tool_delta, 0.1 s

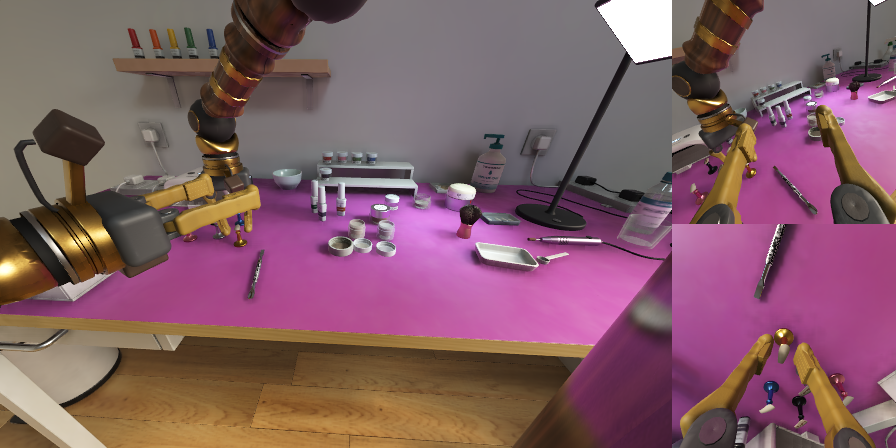R -215 235 431, 0 100 -1, -95 0 -32, 28. L -143 100 272, 50 0 87, 87 0 -50, 76. Camera 283, 1 47 88, 100 -1 0

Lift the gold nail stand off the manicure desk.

R499500507500499501500 L500500500
